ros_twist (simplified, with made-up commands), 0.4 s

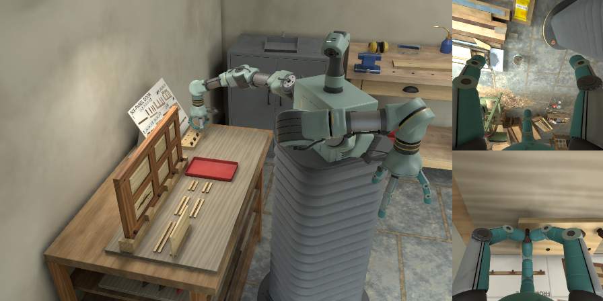R 307 -755 875, 0 0 -100, 91 41 0, 10, tips 0 -14 132, 12 6 132, -11 5 132. L 131 487 1283, 0 0 -100, 0 -100 0, 142, tips 0 82 147, 71 -41 147, -71 -41 147. Base. Camera 846 1193 2012, -28 -80 -53, -94 35 -3

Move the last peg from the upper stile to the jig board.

right_twist: {linear: {x: -0.001, y: -0.001, z: -0.016}, angular: {x: 0.00, y: 0.00, z: 0.00}}
right_gripper: {position: 0.000}
right_thumb: {thumb_x: 0.000, thumb_y: 0.000, thumb_z: 0.000}
right_index: {index_x: 0.000, index_y: 0.000, index_z: 0.000}
right_middle: {middle_x: 0.000, middle_y: 0.000, middle_z: 0.000}
left_twist: {linear: {x: 0.000, y: 0.000, z: 0.000}, angular: {x: 0.00, y: 0.00, z: 0.00}}
left_gripper: {position: 0.142}
left_thumb: {thumb_x: 0.000, thumb_y: 0.000, thumb_z: 0.000}
left_index: {index_x: 0.000, index_y: 0.000, index_z: 0.000}
left_middle: {middle_x: 0.000, middle_y: 0.000, middle_z: 0.000}
cmd_vel: {linear: {x: 0.000, y: 0.000}, angular: {z: 0.000}}
